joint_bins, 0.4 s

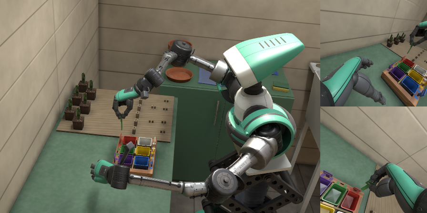R joints 120 22 -94 92 66 -87 81, 590 -21 1044, 8 -3 -100, 97 -21 9, 0, tips 15 39 124, 23 52 125, 6 52 125, -10 43 56, -22 41 51. L joints 82 46 -51 55 116 -81 -11, 621 251 983, -34 -61 -72, -87 49 0, 96, tips 15 12 123, 21 -106 124, 4 -106 125, -13 -107 122, -28 -104 102. Torso joints 197. Base. Camera 632 1388 1964, -12 -84 -52, -99 9 7

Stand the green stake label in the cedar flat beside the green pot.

113 86 123 88 118 136 135 1 128 128 128 128 128 128 128 128 128 128 128 128 128 128 128 128 127 128 128 128 128 128 255 128 128 128 128 128 128 128 128 128 128 128 128 128 128 128 129 128 128 128
